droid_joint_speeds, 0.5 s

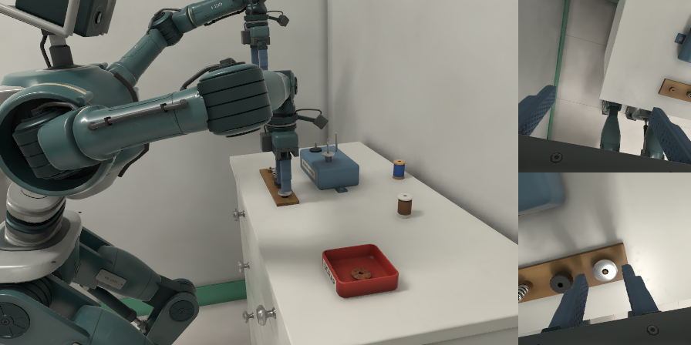R joints 104 29 -101 100 -79 84 -108, 448 -93 43, 0 -1 -100, -5 -100 1, 41. L joints 133 43 -114 80 -61 103 -146, 482 280 245, 0 0 -100, 0 -100 0, 110. Torso joints 243. Base. Camera 259 -879 371, 16 92 -35, 98 -19 -7

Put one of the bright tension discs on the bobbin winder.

[-0.04, 0.00, -0.02, -0.01, -0.04, -0.04, -0.01, 0.63, 0.00, 0.00, 0.00, 0.00, 0.00, 0.00, 0.00, 0.00, 0.000, 0.000, 0.000, 0.000]
